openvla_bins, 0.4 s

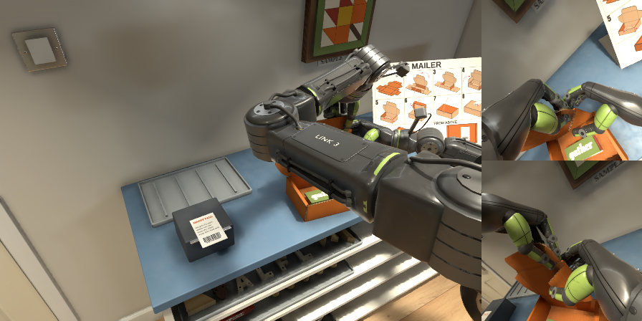R 277 -55 873, -93 36 1, -25 -67 70, 39, tips 15 14 124, 21 69 125, 4 68 125, -12 68 122, -28 69 110. L 279 -87 855, 7 87 49, 24 46 -85, 0, tips 16 -37 124, 24 -49 125, 8 -49 123, -11 -44 57, -22 -42 51. Base. Camera 620, -4 -81 -58

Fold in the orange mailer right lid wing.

128 128 128 128 128 128 97 128 131 128 128 128 128 128 128 128 128 128 128 128 128 128 128 128 128 128 128 128 1 128 128 128 128 128 128 128 128 128 128 128 128 128 128 128 128 128 128
